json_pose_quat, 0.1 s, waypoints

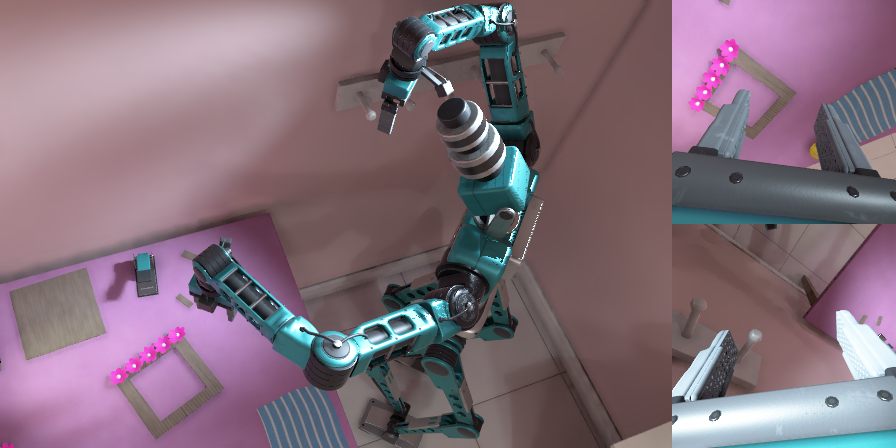R 320 -64 554, 0 0 -100, 0 100 0, 94. L 501 383 257, 0 0 -100, -100 -7 0, 62. Camera 143 920 1747, 12 -49 -86, -91 -41 10
{"right": {"position": [0.320, -0.064, 0.554], "rotation": [0.000, 0.000, -1.000, -0.001], "gripper": 0.094}, "left": {"position": [0.501, 0.383, 0.257], "rotation": [0.002, 0.730, -0.683, -0.002], "gripper": 0.062}}

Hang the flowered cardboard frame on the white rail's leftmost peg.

{"right": {"position": [0.324, -0.069, 0.561], "rotation": [0.000, 0.000, -1.000, 0.000]}, "left": {"position": [0.508, 0.391, 0.234], "rotation": [-0.002, 0.782, -0.624, 0.000]}}
